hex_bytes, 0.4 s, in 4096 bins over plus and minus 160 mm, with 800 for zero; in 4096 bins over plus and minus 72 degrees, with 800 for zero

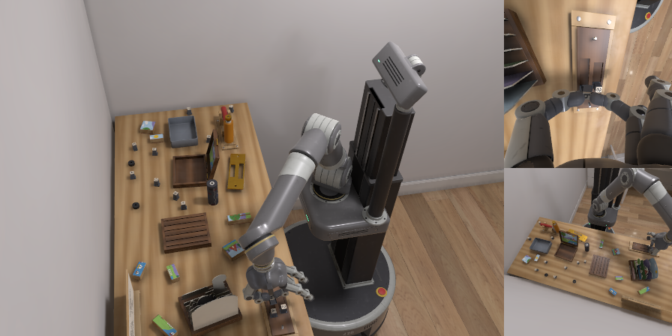R 71 1345 816, 17 99 2, 97 -17 18, 7, tips 0 -18 158, 30 105 171, 0 13 160, -30 105 171. Base. Camera 1433, 1 71 71, 100 -1 0

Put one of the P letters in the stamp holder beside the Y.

7EC7F58397FB8077FFFFF800800800800800800800800800800800800800800800
